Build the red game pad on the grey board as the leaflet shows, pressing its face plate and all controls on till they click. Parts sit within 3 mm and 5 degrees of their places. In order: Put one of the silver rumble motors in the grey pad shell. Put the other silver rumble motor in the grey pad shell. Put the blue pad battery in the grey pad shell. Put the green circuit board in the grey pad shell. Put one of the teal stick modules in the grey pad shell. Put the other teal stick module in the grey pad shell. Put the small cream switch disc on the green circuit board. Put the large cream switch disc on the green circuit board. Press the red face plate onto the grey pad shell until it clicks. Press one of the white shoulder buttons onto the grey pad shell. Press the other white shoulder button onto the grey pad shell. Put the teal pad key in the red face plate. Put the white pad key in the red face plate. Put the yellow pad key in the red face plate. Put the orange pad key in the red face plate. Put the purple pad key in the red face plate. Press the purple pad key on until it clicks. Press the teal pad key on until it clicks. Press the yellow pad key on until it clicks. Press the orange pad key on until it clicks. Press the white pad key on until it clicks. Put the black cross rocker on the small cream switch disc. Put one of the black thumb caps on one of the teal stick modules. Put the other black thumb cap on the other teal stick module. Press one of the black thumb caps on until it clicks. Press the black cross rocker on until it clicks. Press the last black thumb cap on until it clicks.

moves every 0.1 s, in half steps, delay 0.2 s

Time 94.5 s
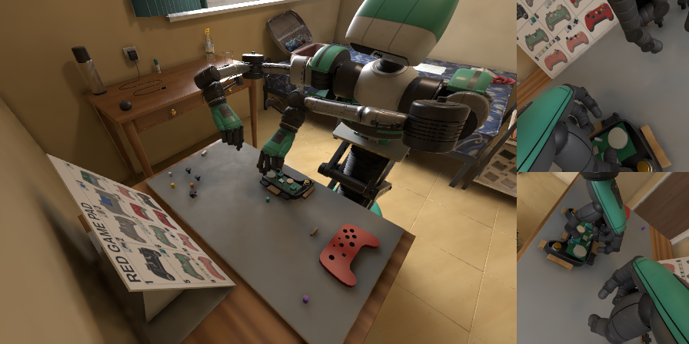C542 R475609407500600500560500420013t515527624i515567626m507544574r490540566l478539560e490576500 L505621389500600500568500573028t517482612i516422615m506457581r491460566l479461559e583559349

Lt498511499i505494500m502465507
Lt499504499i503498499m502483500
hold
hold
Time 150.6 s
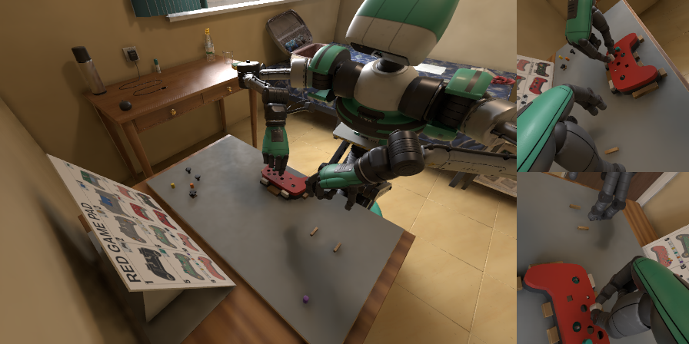C542 R511617382500600500500500400001t515535624i516557626m507545563r490542556l478542551e486580487 L540609344500600499583500445078t515500624i524407625m506406625r490460566l479461560e642568322

R502504500
hold
R500500500
hold
hold
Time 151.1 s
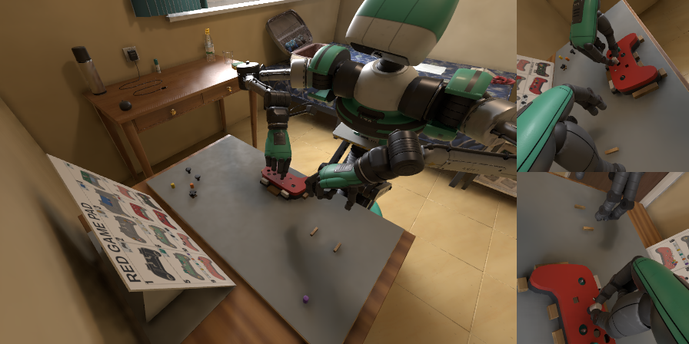C542 R513619381500600500502500400001t515535624i516557626m507545563r490542556l478542551e486581486 L540609344500600499583500445078t515500624i524407625m506406625r490460566l479461560e642568322

R500502502
R500504502
R500506502
R500506502
hold
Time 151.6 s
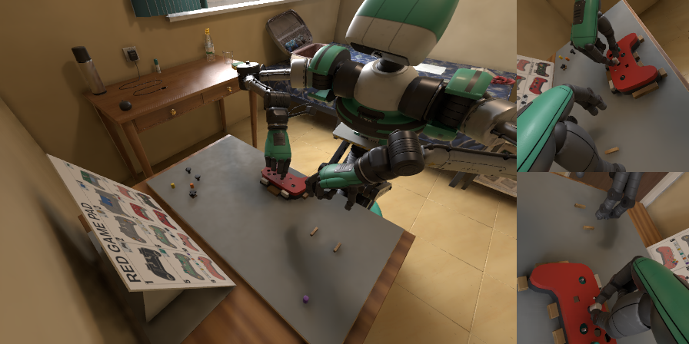C542 R513620382500600500502500400001t515535624i516557626m507545563r490542556l478542551e486581486 L540609344500600499583500445078t515500624i524407625m506406625r490460566l479461560e642568322

R500500500
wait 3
R502500500
R502502500t503510497r499501500
R500504500
R500506500
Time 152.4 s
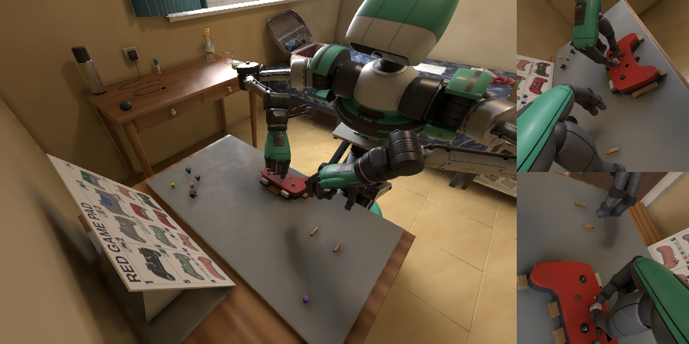C542 R513621382500600500502500400001t515535624i516557626m507545563r490542556l478542551e486581486 L540609344500600499583500445078t515500624i524407625m506406625r490460566l479461560e642568322

hold
hold
R500500500
hold
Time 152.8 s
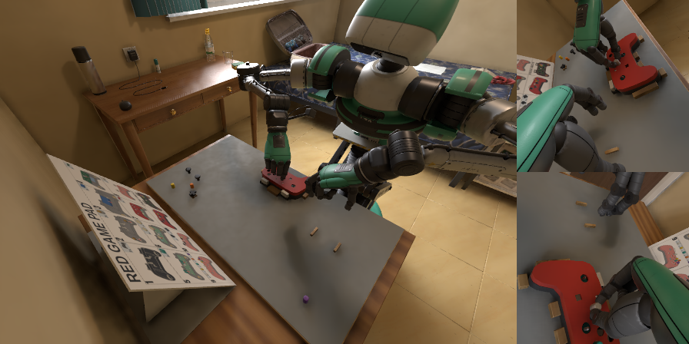C542 R513622382500600500502500400001t516535624i516557626m507545563r489543556l478542551e486582486 L540609344500600499583500445078t515500624i524407625m506406625r490460566l479461560e642568322

hold
R500500500
R502502500t501510497
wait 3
Rt501505498i501495498
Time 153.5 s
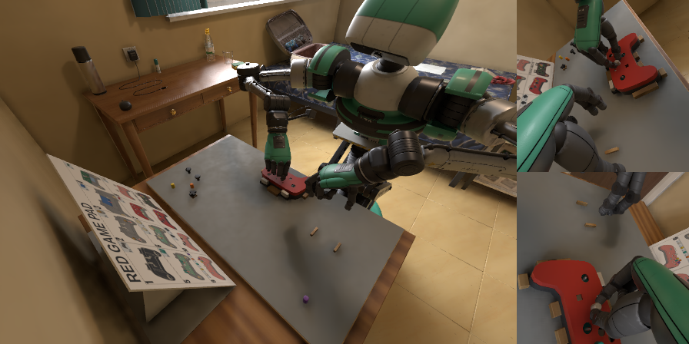C542 R513622382500600500502500400001t516535624i516557626m507545563r489543556l478542551e486582486 L540609344500600499583500445078t515500624i524407625m506406625r490460566l479461560e642568322

Rt501500500i500499500
Rt500499500i500501500
Rt500499500i500502500
Rt500498500i500502500
Rt500497500i500503500
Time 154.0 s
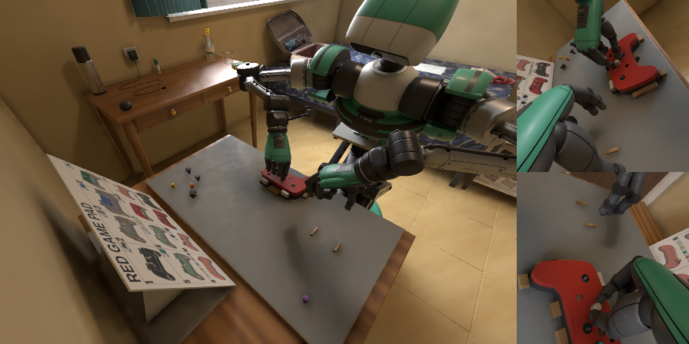C542 R513622382500600500502500400002t516534624i516558626m507545563r489543556l478542551e486582486 L540609344500600499583500445078t515500624i524407625m506406625r490460566l479461560e642568322

Rt500496500i499505500m500498503r500499504l501498502
Rt499498500m500499504l500499502
Rm500499508r500498507l500499504
Rm499501505r500500504l500499503
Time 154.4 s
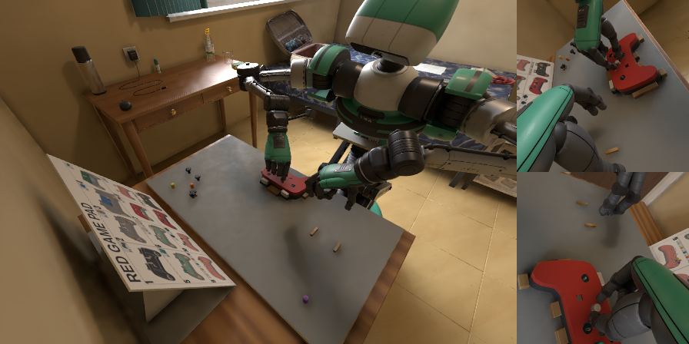C542 R513622382500600500502500400007t516531624i516561626m507545564r489543557l478542551e486582486 L540609344500600499583500445078t515500624i524407625m506406625r490460566l479461560e642568322

R500494500m499500503r500501503l501498504
R500486500m500500502r500500502l501499503
R492478501500502500500m500500502r500500502l501499504
R480476501500504500500m500500502l501500502
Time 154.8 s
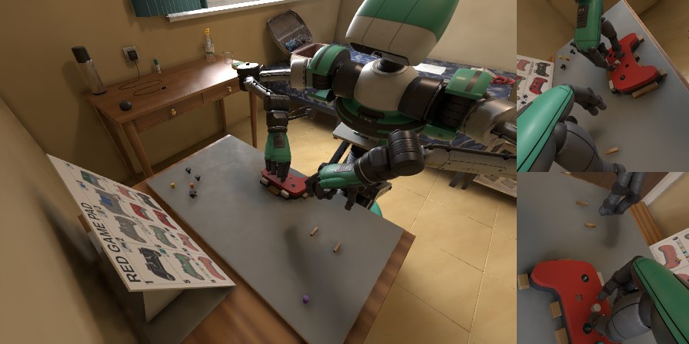C542 R513622382500600500502500400009t515530624i515564626m506544570r490541563l478540555e486582486 L540609344500600499583500445078t515500624i524407625m506406625r490460566l479461560e642568322

R458476501500506500500m500500502r500499501l500500502
R429480501500508500500m500500502l500500501
R409486500500508500500m500500502r500499501
R399490501500508500500
